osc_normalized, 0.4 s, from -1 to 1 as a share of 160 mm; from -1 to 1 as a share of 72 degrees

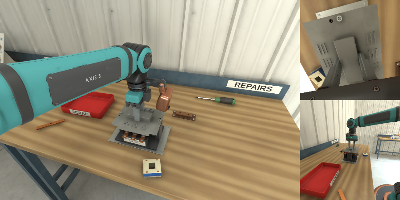R 562 -91 114, 0 0 -100, 100 3 0, 36. Base. Camera 146 -290 515, 76 28 -59, 34 -94 -2

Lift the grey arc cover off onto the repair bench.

[0.022, 0.003, 0.106, 0.000, 0.000, 0.000, 0.53, 0.000, 0.000, 0.000]
